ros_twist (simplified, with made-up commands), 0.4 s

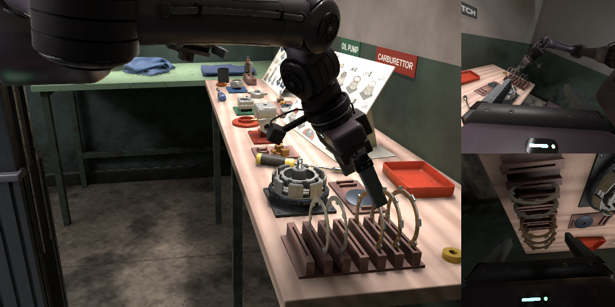R 571 -329 102, 47 -1 -88, 1 100 0, 110. L 344 85 271, 27 -96 -7, -93 -28 25, 110. Base. Camera 284 -906 388, 12 93 -36, 99 -13 -1

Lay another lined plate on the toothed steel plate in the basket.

right_twist: {linear: {x: 0.001, y: 0.000, z: -0.048}, angular: {x: 0.02, y: 0.00, z: 0.00}}
right_gripper: {position: 0.110}
left_twist: {linear: {x: 0.000, y: 0.000, z: 0.000}, angular: {x: 0.00, y: 0.00, z: 0.00}}
left_gripper: {position: 0.110}
cmd_vel: {linear: {x: 0.000, y: 0.000}, angular: {z: 0.000}}
